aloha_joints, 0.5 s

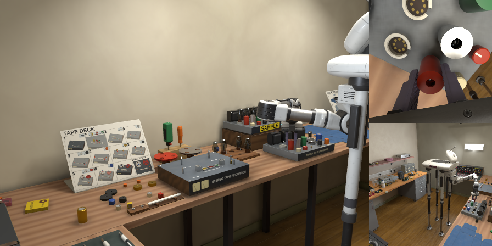R joints -52 98 89 128 -97 -85 -27, 608 -83 92, 1 -1 -100, -75 -66 0, 32. Torso joints 603. Base. Camera -560 1445 610, 81 -55 -21, -57 -82 -3
[-0.907, 1.714, 1.549, 2.238, -1.693, -1.492, -0.477, 0.29, 0.603, 0.000, 0.000, 0.000]

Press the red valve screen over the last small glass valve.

[-0.906, 1.706, 1.561, 2.236, -1.683, -1.490, -0.476, 0.00, 0.602, 0.000, 0.000, 0.000]
